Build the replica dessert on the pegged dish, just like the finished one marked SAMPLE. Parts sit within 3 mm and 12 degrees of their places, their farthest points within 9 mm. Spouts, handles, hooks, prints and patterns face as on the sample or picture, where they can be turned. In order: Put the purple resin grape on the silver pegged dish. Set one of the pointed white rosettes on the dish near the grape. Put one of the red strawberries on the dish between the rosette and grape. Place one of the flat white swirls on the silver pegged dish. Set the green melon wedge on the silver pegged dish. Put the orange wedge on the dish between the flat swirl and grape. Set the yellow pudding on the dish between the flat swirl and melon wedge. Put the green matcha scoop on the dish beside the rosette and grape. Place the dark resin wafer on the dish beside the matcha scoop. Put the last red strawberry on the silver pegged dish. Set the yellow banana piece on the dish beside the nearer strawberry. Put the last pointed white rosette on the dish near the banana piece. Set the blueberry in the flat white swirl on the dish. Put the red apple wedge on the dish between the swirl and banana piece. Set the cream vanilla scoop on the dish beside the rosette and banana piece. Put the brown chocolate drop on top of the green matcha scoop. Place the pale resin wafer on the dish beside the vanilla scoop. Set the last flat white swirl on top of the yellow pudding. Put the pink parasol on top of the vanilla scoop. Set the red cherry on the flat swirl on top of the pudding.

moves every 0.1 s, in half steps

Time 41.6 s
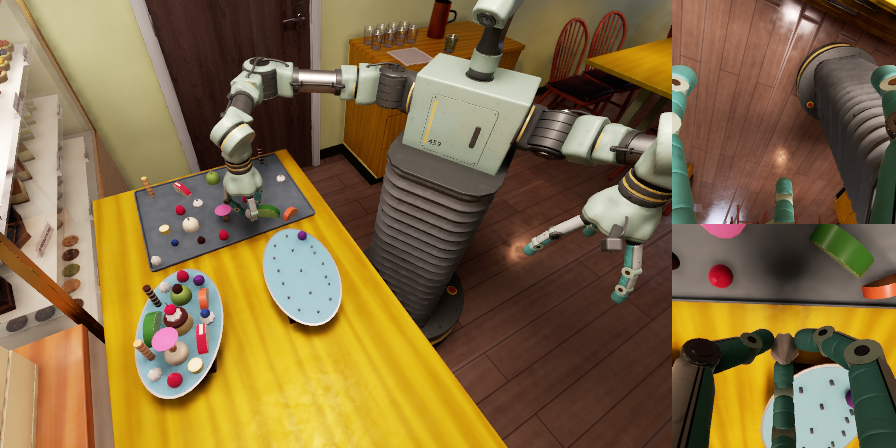C547 R451662407500600500600500505021t500482646i516509646m483509646e454602480 L614613341500600500401500517142t500582647i571459647m429459647e681573355

R594488409500464500500
R591494412500466500500
R573512429499474498500
R551526451499482498500
R526526477497490499500
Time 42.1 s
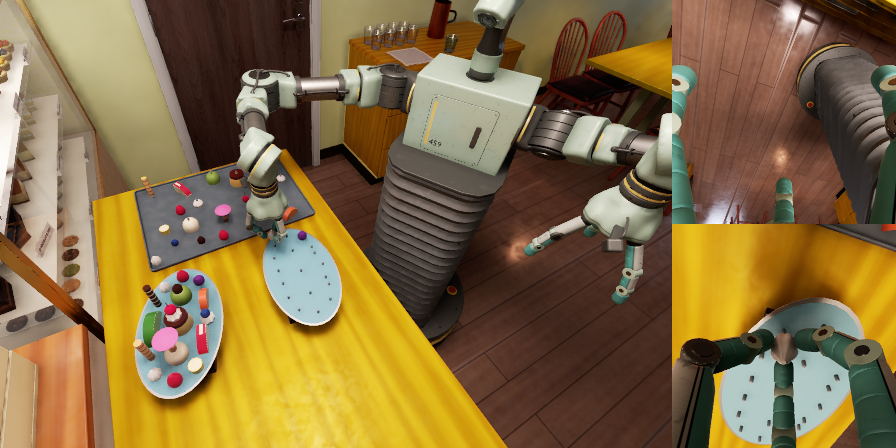C547 R467664391500600500597500526021t500482646i516509646m483509646e457602462 L615613341500600500401500517142t500582647i571459647m429459647e681573355

hold
hold
R501498502500500500500
hold
hold
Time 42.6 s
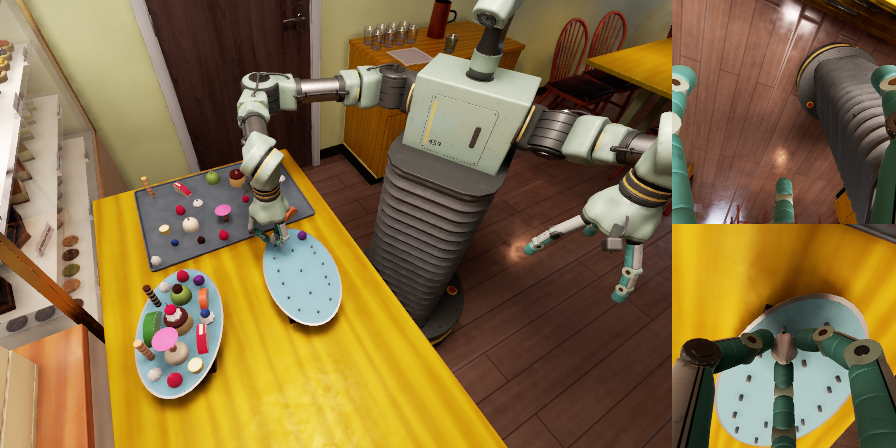C547 R468665390500600500596500527021t500482646i516509646m483509646e457604460 L615613341500600500401500517142t500582647i571459647m429459647e681573355

R499508503499506504500
R499518504496512508500
R499524504i493495497m507495497
R499522504
R501518502
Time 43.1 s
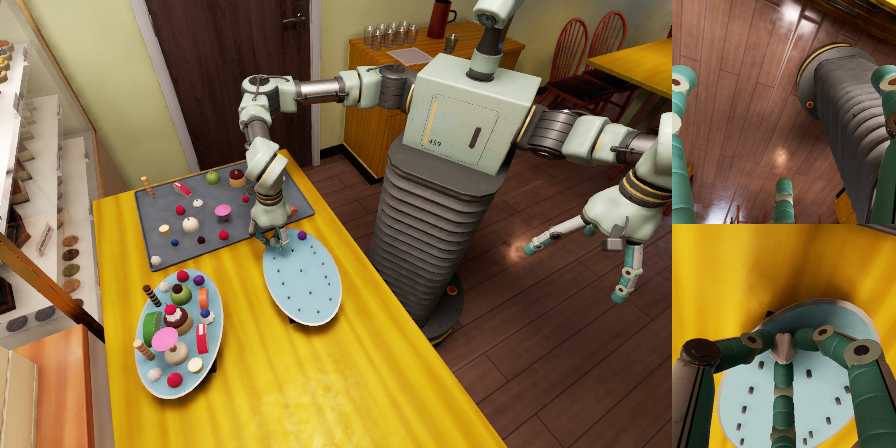C547 R468669391497600498598503522021t500482646i516509646m483509646e457606461 L615613341500600500401500517142t500582647i571459647m429459647e681573355

R501518502
R501518502
R501518502
R501514502
hold
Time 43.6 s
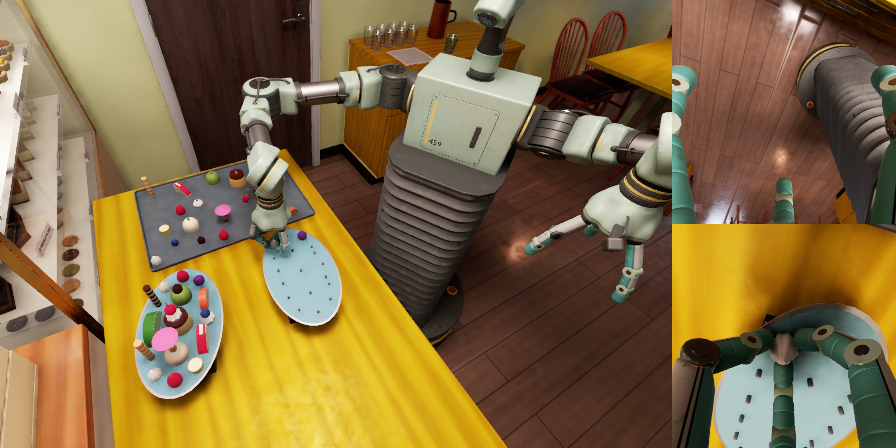C547 R468672391497600498598504522021t500482646i516509646m483509646e457608461 L615613341500600500401500517142t500582647i571459647m429459647e681573355

hold
hold
R501502502t500504499i496498499m503498499
R501496502t500501500i499500500m500500501
R501494502t500498500i501501500m499501500
R501490502t500497500i502501500m497501500
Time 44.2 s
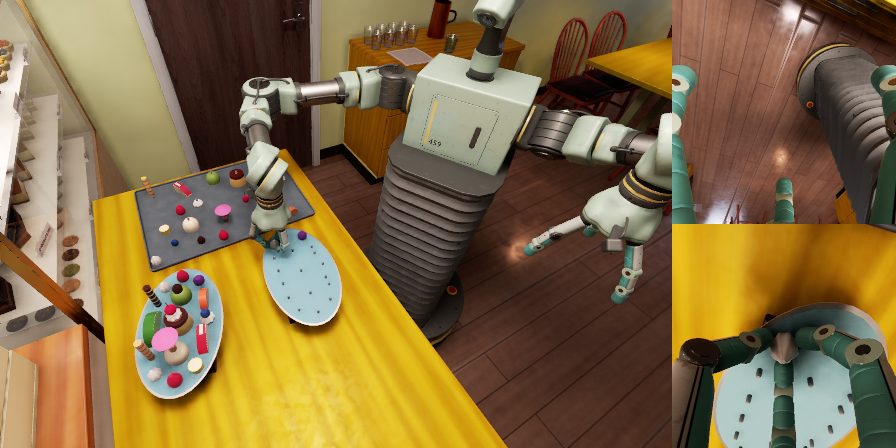C547 R468672390497600499598503522024t500480646i518510646m482510646e457608461 L615613341500600500401500517142t500582647i571459647m429459647e681573355

R499470503t500496500i503502500m496502500
R495446504498504501500t500497500
R480440511500516500500t500497500
R464452518500528500500i502501500m499501500
R449478525502538499500t500498500i502501500m499501500
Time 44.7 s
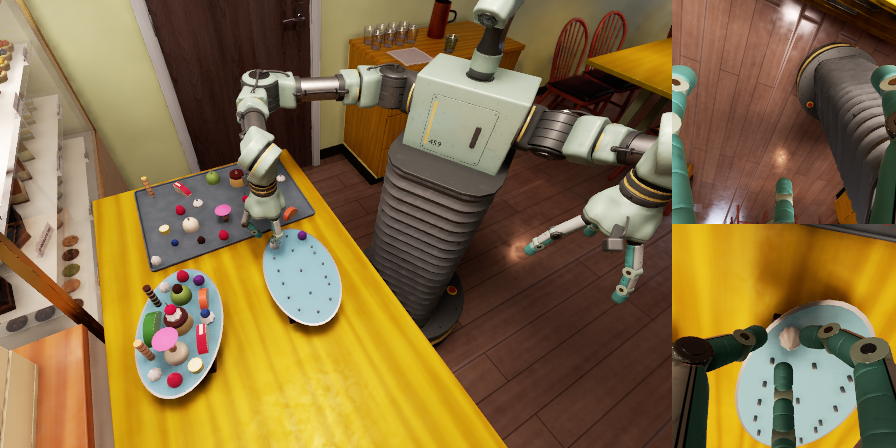C547 R465663392497600499599503514032t500476646i520511646m479511646e456603463 L615613341500600500401500517142t500582647i571459647m429459647e681573355

R443498525500544500500e496494520
R440512529499546498500m499501500e495504523
R441516526499546498500i501501500e496508520
R440516529499544498500e496516518
R442518528500544500500
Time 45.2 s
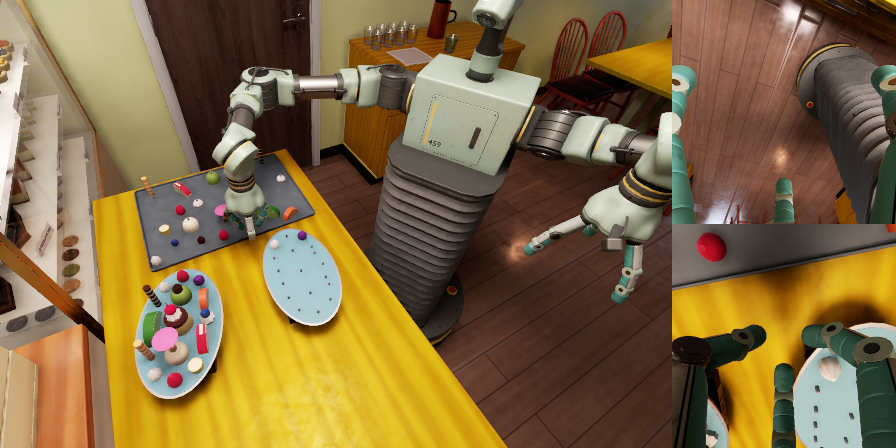C547 R450666398498600500597502477035t500475646i522513646m478513646e455604468 L615613341500600500401500517142t500582647i571459647m429459647e681573355

R442518528500544500500
R442518528500546500500
R441518526499546498500
R441516526499544498500
R442518528499544498500
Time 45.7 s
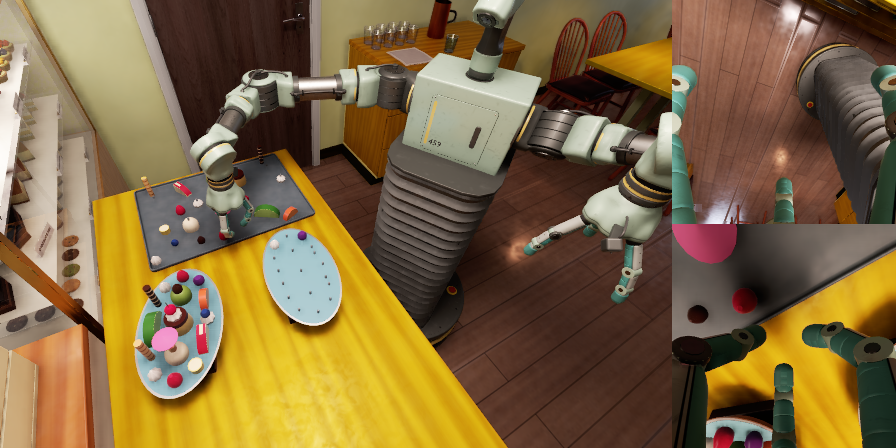C547 R437670403499600500584501445035t500475646i522513646m478513646e455607472 L615613341500600500401500517142t500582647i571459647m429459647e681573355

R444520527500544500500
R448528526500542500500
R455532522500534500500
R471524514500522500500
R488512508
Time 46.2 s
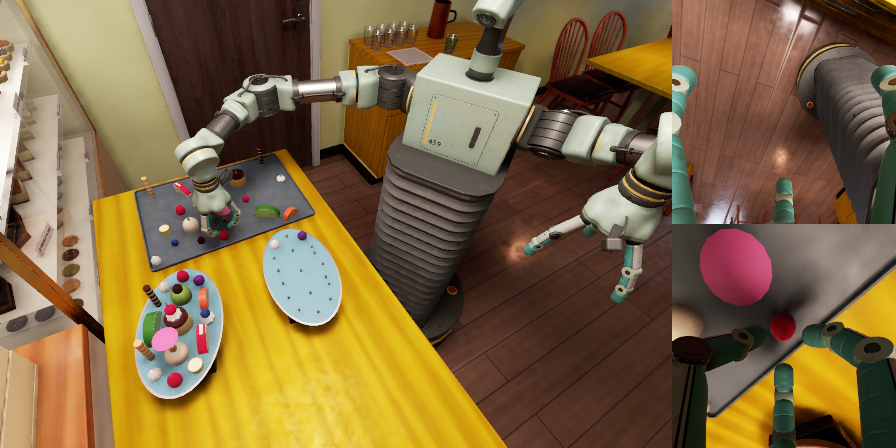C547 R427676408500600500567500426035t500475646i522513646m478513646e455611473 L614613341500600500401500517142t500582647i571459647m429459647e681573355

hold
hold
hold
R503514501t500498500i501501500m499501500
R504530501498500501500
